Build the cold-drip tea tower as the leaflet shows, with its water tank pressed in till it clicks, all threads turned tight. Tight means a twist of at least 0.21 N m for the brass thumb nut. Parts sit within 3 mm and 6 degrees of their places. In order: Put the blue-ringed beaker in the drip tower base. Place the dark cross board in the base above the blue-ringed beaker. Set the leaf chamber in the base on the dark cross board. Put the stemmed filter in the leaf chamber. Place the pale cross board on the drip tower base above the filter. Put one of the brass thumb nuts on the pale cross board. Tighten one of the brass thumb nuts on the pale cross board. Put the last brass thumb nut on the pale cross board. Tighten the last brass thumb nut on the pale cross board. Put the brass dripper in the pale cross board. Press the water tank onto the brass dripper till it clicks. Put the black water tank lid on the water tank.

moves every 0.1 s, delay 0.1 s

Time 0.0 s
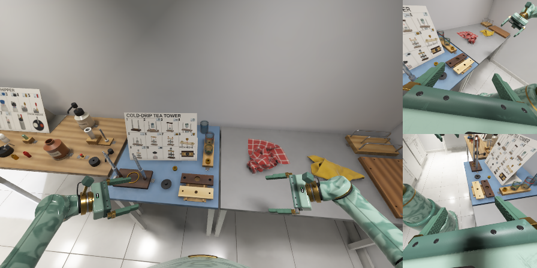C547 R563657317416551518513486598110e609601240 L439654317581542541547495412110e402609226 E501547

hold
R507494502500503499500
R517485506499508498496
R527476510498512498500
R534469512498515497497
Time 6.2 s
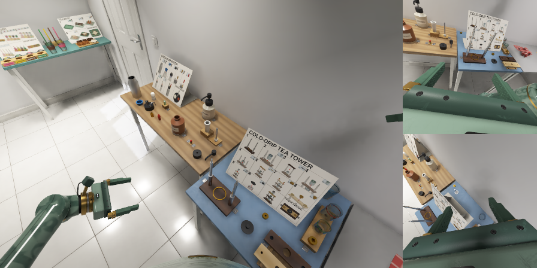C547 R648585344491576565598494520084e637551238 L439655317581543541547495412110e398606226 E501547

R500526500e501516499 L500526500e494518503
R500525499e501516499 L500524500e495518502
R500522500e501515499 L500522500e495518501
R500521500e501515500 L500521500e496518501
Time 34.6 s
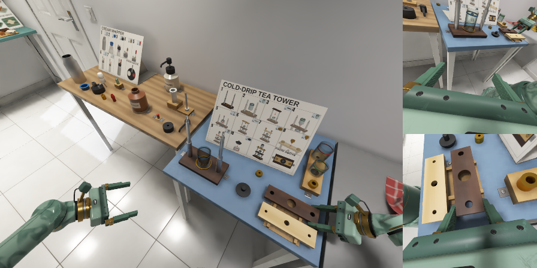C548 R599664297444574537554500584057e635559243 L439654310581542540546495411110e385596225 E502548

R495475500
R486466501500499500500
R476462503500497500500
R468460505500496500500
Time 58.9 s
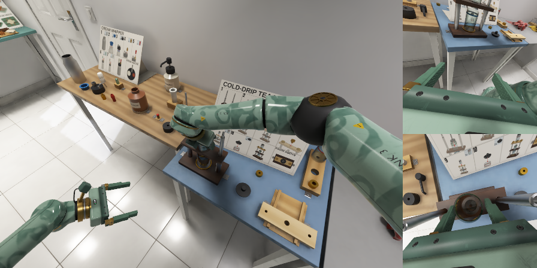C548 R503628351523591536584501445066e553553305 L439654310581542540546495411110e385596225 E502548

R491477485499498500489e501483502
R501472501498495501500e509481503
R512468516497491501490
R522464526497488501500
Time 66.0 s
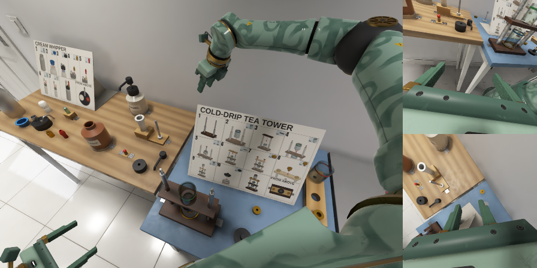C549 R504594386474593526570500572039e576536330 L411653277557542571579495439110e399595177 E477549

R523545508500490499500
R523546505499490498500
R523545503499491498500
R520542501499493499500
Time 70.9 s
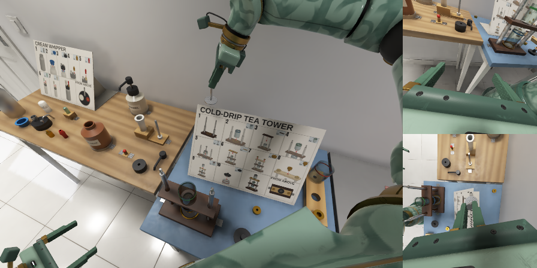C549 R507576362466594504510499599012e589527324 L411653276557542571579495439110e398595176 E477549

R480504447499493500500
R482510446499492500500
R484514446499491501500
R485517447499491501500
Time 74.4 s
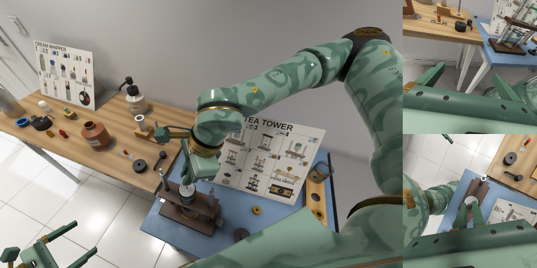C549 R490603299468594490472501596012e574539330 L411653277557542571579495439110e399595177 E477549

R500505500
R500505500
hold
R500501500
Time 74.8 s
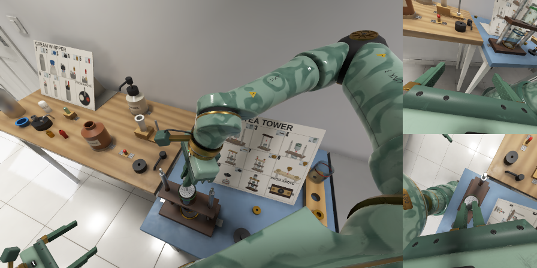C549 R490605299468594490472501596012e574540330 L411653277557542571579495439110e399595177 E477549

hold
R501500499
hold
hold
R500510500
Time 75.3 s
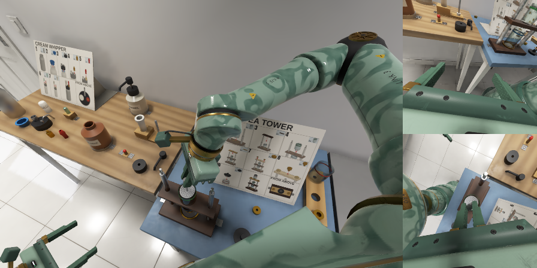C549 R490606299468594490472501596012e574540330 L411653277557542571579495439110e399595177 E477549

R500521500
R500523500e497512500
R500518500e498509500
R500510500e499504500
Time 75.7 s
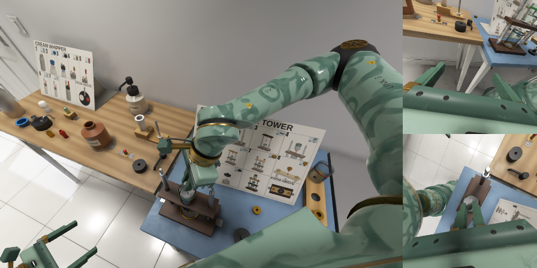C549 R490612299468594490472501596012e573544330 L411653276557542571579495439110e399595176 E477549

hold
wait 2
R501500500
R501502500
hold
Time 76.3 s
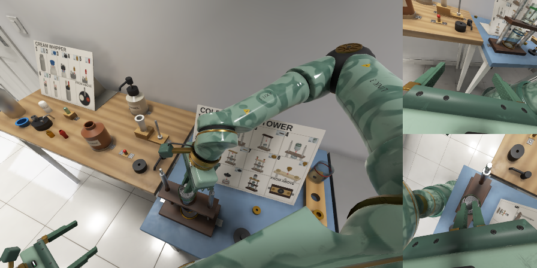C549 R490615299468594490472501596012e573545330 L411653277557542571579495439110e399596177 E477549

R500503499
R500503499
R500503500
R500502500
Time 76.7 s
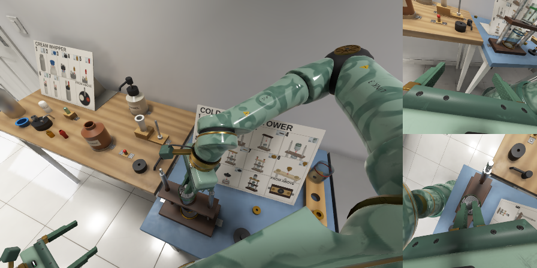C549 R490617299468594490472501596012e573546330 L411653277557542571579495439110e399596177 E477549

R500502500
R501503500
R501504500
R500500500
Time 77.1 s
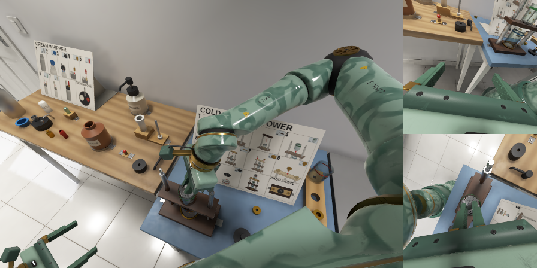C549 R490617299468594490472501596012e573547330 L411653277557542571579495439110e399596177 E477549

hold
hold
hold
hold
hold
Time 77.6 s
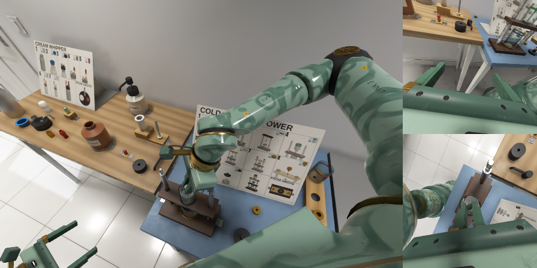C549 R490617299468594490472501596012e573547330 L411653277557542571579495439110e399596177 E477549

R501500500500500500513
hold
hold
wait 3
R500487500 L491491501498498502500
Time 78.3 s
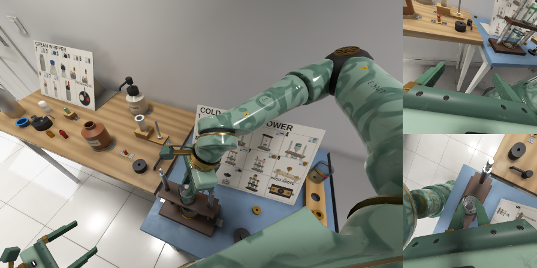C549 R490617299468594490472501596025e573547330 L411653277557542571579495439110e399596177 E477549

R501475500500499501516 L481481503496495503500
R504474503500497501500 L472472503494492505500
R508481509499494502540 L467467504492490506500
R515494516498490504500 L464464504491488506500
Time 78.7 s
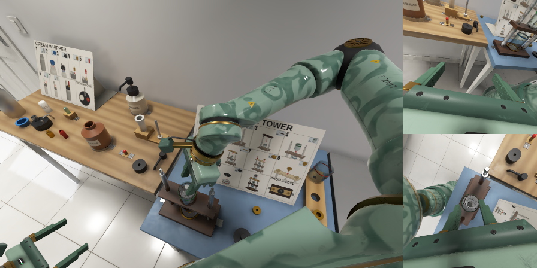C549 R491611299467594490471500596041e575542330 L406648277552547572582495444110e392588175 E477549

R523508520498487506506 L464465503491487506500
R531522519498489506500 L466469502491486505500
R537531515497493506500 L469472500491486505500
R536533509498496504500 L471474499492485504500
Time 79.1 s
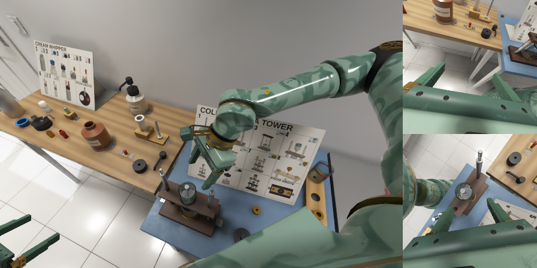C549 R500612307463591481456500590076e590543324 L389633279531562572593497462110e377565175 E477549

R534531503499497502500 L474474499493485503500
R526524499 L474471499493485502500
R518516498 L471466499492485502500
R510508498 L468461499492484502500e512430534
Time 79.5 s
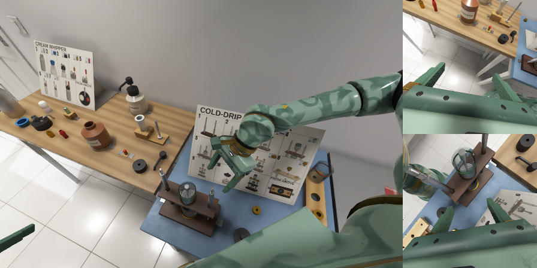C549 R514625309460589477452500587076e602548316 L377621278513571569599498484110e368529191 E477549

L468459499492484502500e518442521
L471461499493486501500
L476465500494488500500
L482473500495491500500
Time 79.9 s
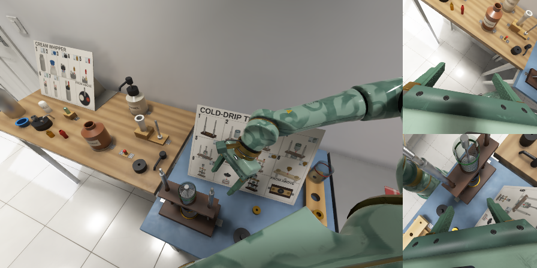C549 R516627308460589477452501587076e604549315 L364605278497579561600499506110e374504201 E477549

L487482500496494500500
L493490500
hold
hold
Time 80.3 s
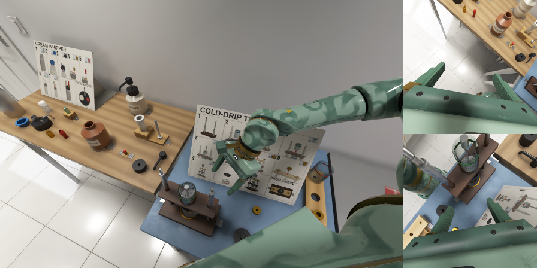C549 R516627308460589477452501588076e604548315 L359597278491582556599500516110e379496202 E477549

hold
hold
B500500495
B500500487
B500500477
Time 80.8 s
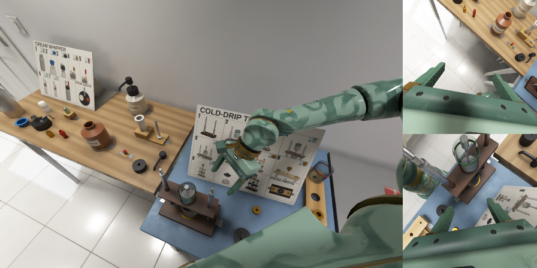C549 R516627308460589477452501588076e604548315 L359597278491582556599500516110e379496203 E477549

B500500468
B500499459
B500499451
B501499443
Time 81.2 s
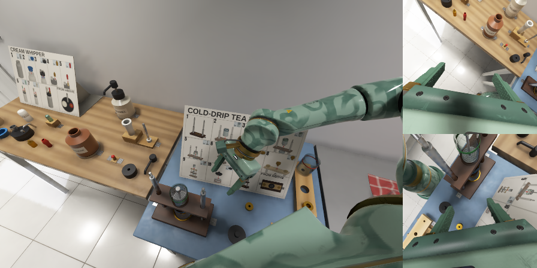C549 R516627308460589477452501588076e606548313 L359597278491582556599500516110e379496204 E477549

B501500437
B500500431
B500499425
B500499421
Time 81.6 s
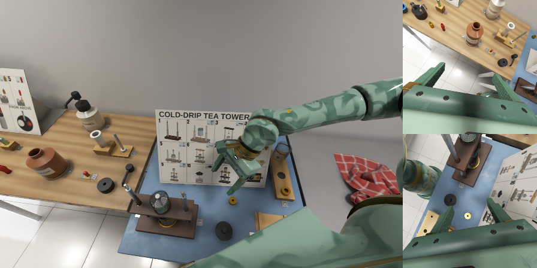C549 R516627308460589477452501588076e607548312 L359597278491582556599500516110e378496205 E477549

B501499418
B501499417
B500499416
B500499417
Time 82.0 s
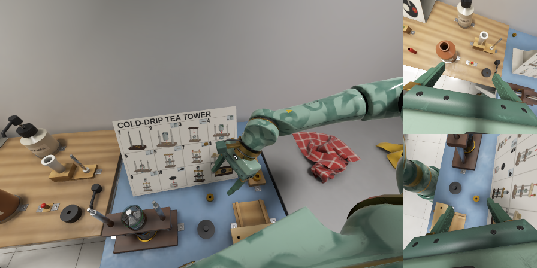C549 R516627308460589477452501588076e604548315 L359597278491582556599500516110e379496202 E477549

B501499419
B501499422
B500499426
B500499431
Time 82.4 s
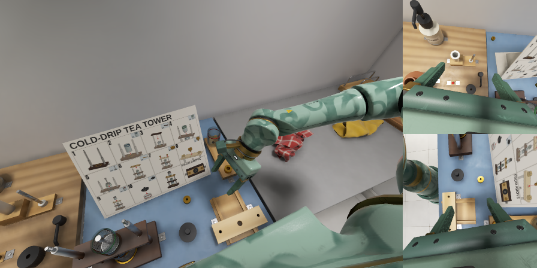C549 R516627308460589477452500588076e604548315 L359597278491582556599500516110e379496202 E477549

B500500437
B500500444
B500499451
B501499459
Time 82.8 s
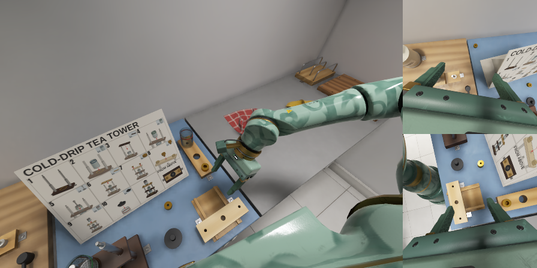C549 R516627308460589477452500588076e604548315 L359597278491582556599500516110e379496202 E477549

B500500469
B500500478
B500500488
hold
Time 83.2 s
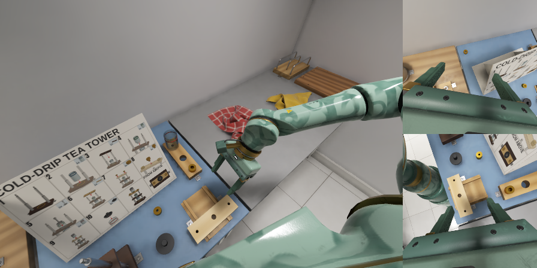C549 R516627308460589477452501588076e604548315 L359597278491582556599500516110e379496202 E477549

hold
hold
E506500
E526503
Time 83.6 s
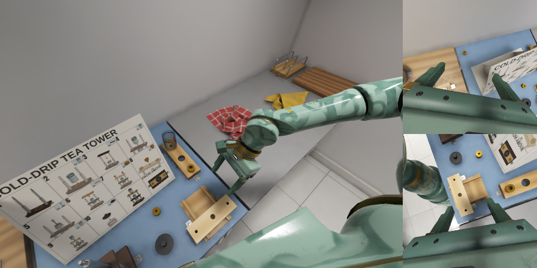C549 R516627308460589477452501588076e604549315 L359597278491582556599500516110e379496202 E477549

E557507
E591512
E620515
E640518
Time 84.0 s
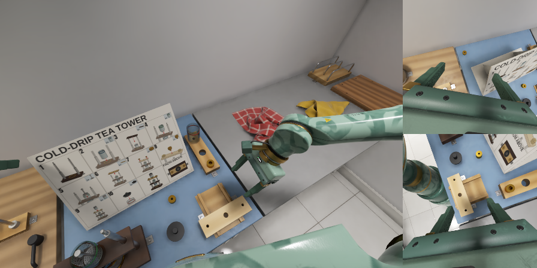C551 R535626302456589488475501597076e622548287 L375596312506582557600500491110e376496233 E491551

E647518
E641518
E623515
E593512
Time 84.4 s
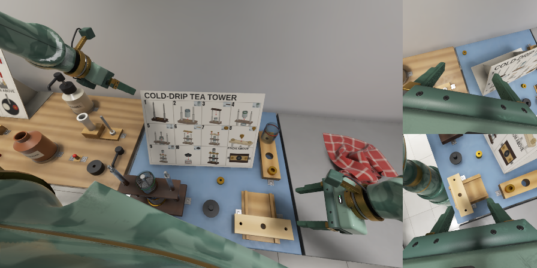C554 R566625275456589512528501596076e633547218 L434595365534582546581500441110e394494297 E522555

E556507
hold
hold
hold
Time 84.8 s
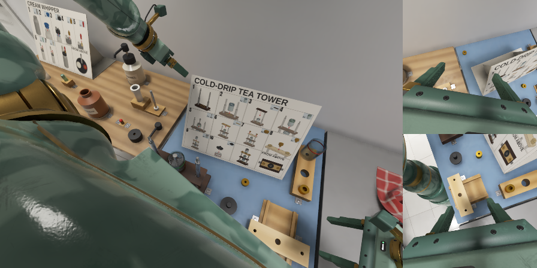C557 R577624252462589526557501582076e622546176 L480594380547582533558500419110e421494328 E540557

hold
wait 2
R498513495501497501500
R496527491502493503500
R494537487503490505500
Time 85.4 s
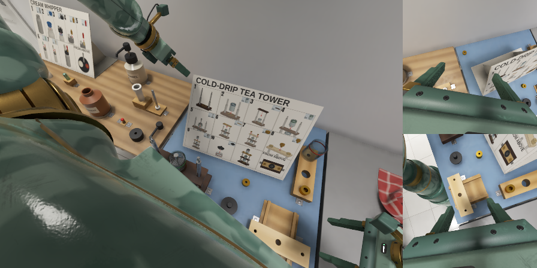C557 R577624252462589526557500582076e621547176 L480594380547582533558500418110e421493328 E541557

R494539486503490505500
R495533488503492504500
R497523491502494502500
R499511495
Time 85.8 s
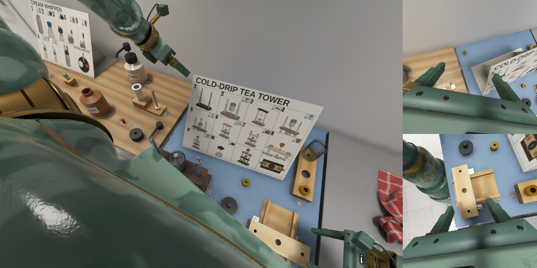C557 R574641246452584524544500590076e620554177 L480594380547582533558500418110e421494328 E541557

R499503499500499500500
R500500500
hold
hold
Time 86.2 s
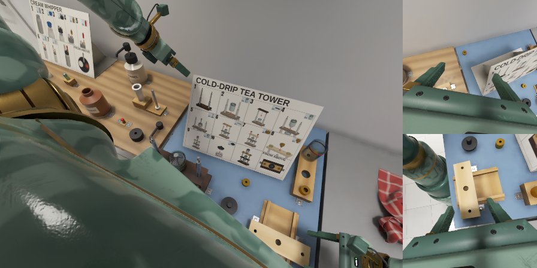C557 R574644245451584523542500591076e620555178 L480594380547582533558500418110e421493328 E541557

hold
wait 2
R497507496500501500500
R495515493500502501500
R496521494500502501500
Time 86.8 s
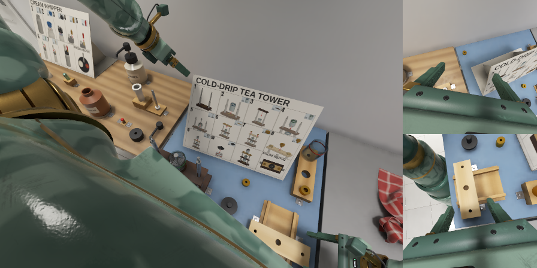C557 R573646244451584523542500591076e620556177 L480594380547582533558500418110e421493328 E541557

R498522497
R499523499
R500522500
R500518500
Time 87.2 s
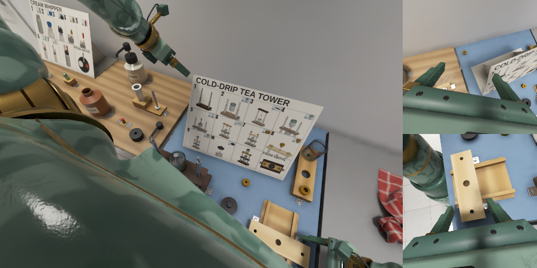C557 R572656243450584524544500590076e619561179 L480594380547582533558500418110e421493328 E541557

R500513500e499505507
hold
R500502499
hold
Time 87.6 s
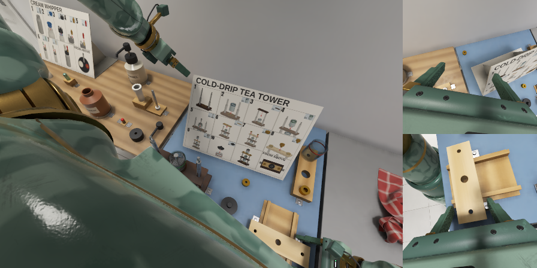C557 R572661243451584524544500590076e618564182 L480594380547582533558500418110e421494329 E541557

hold
R500500500500500500460
R500500500500500500460
R500500499500500500460
R499500499500500500490
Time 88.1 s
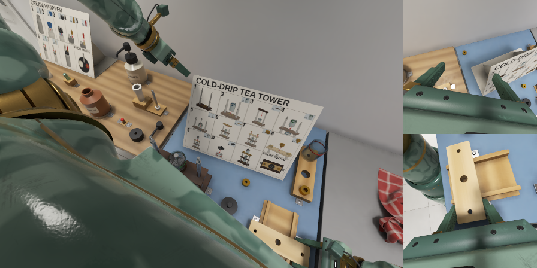C557 R573661243451584524544500590057e618564182 L480594380547582533558500418110e421494329 E541557

R499500499500500500490
R500500500500500500490
R500500500
hold
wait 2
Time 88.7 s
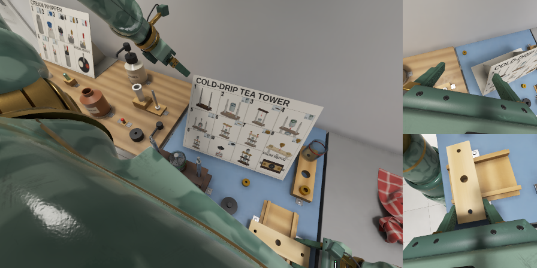C557 R573661243451584524544500590057e618564182 L480594380547582533558500418110e421494329 E541557

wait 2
L500499501502502500500
L500497504504504501500
L499496507507507502500
L499494509510510503500
L499492511513513504500
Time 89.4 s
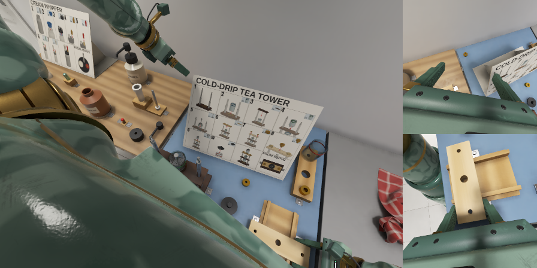C557 R573661243451584524544500590057e618564182 L480593382548581534553505415110e421494328 E541557

L499489514516515504500
L499488516519518505500
L499487517522520507500
L500485518525522508500
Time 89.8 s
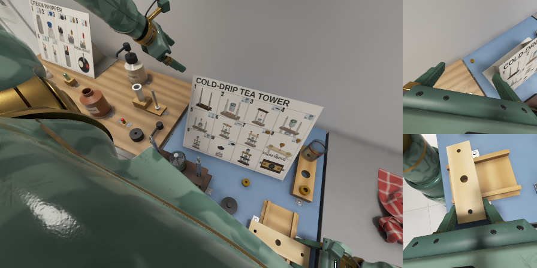C557 R572661243451584524544500590057e618564182 L480590386551576540536524410110e417496328 E541557

L501483518528524510500
L500482517531526511500
L501480517533527513500e485512496
L501480515535528514500e485513496
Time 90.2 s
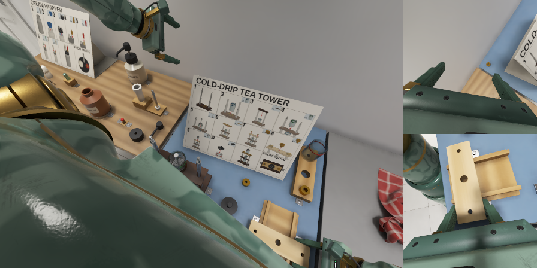C557 R572661243451584524544500590057e618564182 L480583395558564550495565424110e413499327 E541557

L501480513537529516500e487513497
L502480511540530517500
L503481509542530519500
L503484505543530520500
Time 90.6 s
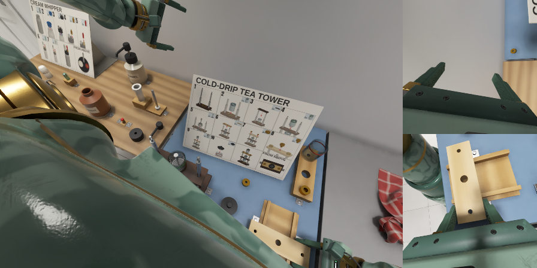C557 R572661243451584524544500590057e618564182 L481574401568549554454586479110e407504325 E541557

L504487502545530521500e486520498
L504490499547530522500e486523498
L503494497548529523500e489522499
L503498496548529524500e491521500
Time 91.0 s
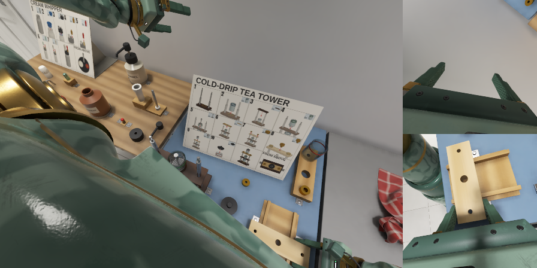C557 R573661243451584524544500590057e618564182 L483569402579537550439557555110e402511324 E541557

L503502494548529524500e493520501
L501508493547529524500e494520501
L500513492547529525500e496520502
L499516493547529525500e497519502
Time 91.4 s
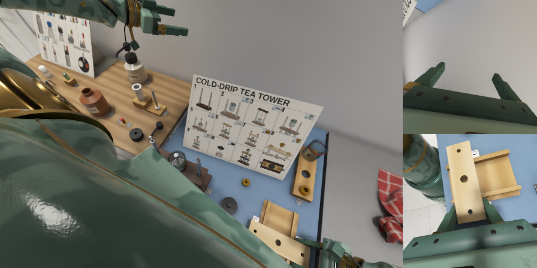C557 R572661243451584524544500590057e618564182 L484569400585533540460493591110e399520325 E541557

L498520494546528525500e498519502
L497523496544528524500e500520504
L495525497542528524500e500520503
L493526500540527524500
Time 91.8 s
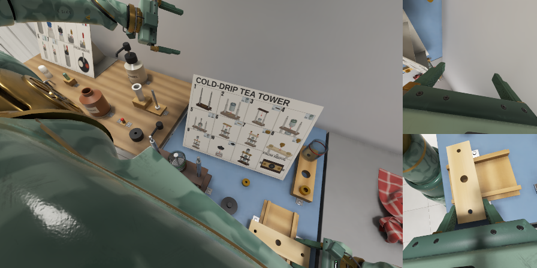C557 R572660243451584524544500590057e618564182 L483576398586541529512428569110e398528326 E541557

L492526502537527524500
L492526504535526524500
L490525506532525523500
L489524508530524522500
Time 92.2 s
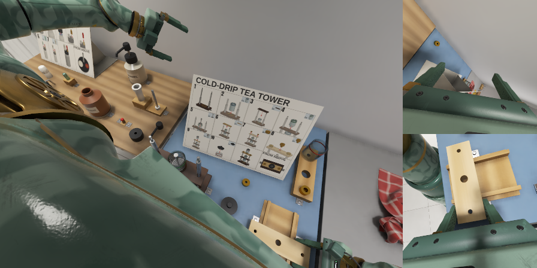C557 R572660243451584524544500590057e618564182 L480588398578558522560420499110e399535328 E541557

L489522509527523521500
L489519510524521520500
L490516510521519519500e506509505
L490514510519518517500e506506505
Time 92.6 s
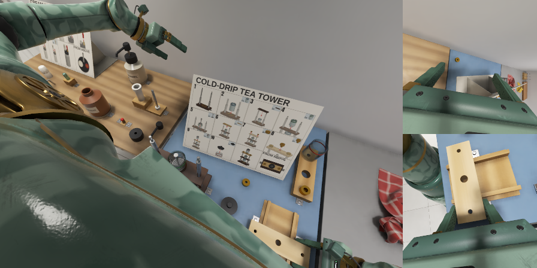C557 R572660243451584524544500590057e618564182 L476597401568570523571447453110e401542329 E541557

L491511510517516516500
L491511509514513514500
L493508508511511512500
L494506507509509510500
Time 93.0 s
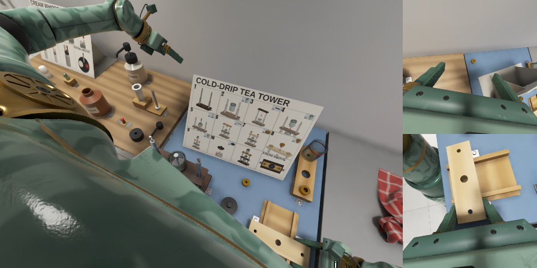C557 R573661243451584524544500590057e618564182 L472604406555579528563483424110e404545331 E541557

L495503506507507508500
L496502504505505505500
hold
L499500500501500501500
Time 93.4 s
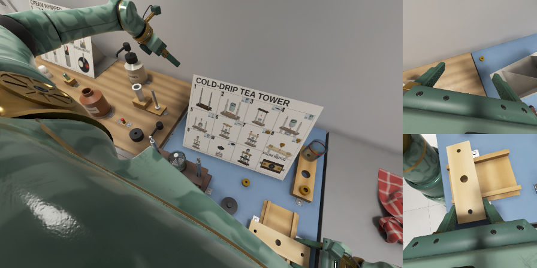C557 R572661243451584524544500590057e618564182 L470606409549582531554499416110e405546332 E541557

L500500500
hold
hold
hold
